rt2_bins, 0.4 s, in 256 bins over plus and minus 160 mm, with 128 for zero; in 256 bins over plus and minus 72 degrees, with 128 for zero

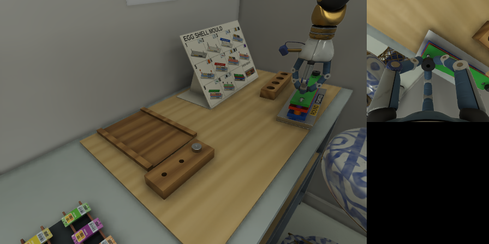R 355 -144 140, 1 1 -100, 12 -99 0, 25, tips 0 -20 146, 19 10 146, -17 10 146. Base. Camera 203 545 425, 60 -58 -55, -72 -69 -5

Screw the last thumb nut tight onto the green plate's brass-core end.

0 127 127 128 128 128 195 237 128 128 128 128 128 128 128 128 128 128 128 128
